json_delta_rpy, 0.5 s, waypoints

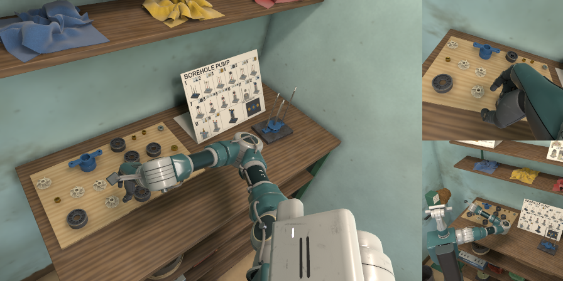R 484 -294 150, 26 20 -94, 61 -79 0, 24, tips 15 20 124, 15 73 125, 6 44 74, -10 40 66, -21 39 59. Base. Camera 226 129 886, 4 -69 -72, -98 -18 12

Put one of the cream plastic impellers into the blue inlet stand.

{"arm": {"position": {"x": 23.9, "y": -9.0, "z": -54.2}, "rotation": {"roll": 7.5, "pitch": -9.7, "yaw": -33.4}, "grip": 0.26, "thumb": {"thumb_x": -0.1, "thumb_y": 0.2, "thumb_z": 0.5}, "index": {"index_x": 0.0, "index_y": 1.8, "index_z": 0.6}, "middle": {"middle_x": -0.4, "middle_y": 0.3, "middle_z": 0.7}, "ring": {"ring_x": -0.1, "ring_y": 0.6, "ring_z": 0.5}, "little": {"little_x": 0.0, "little_y": -0.1, "little_z": -0.4}}, "base": {"forward": -0.1, "left": -0.2, "turn_left": 0.0}}
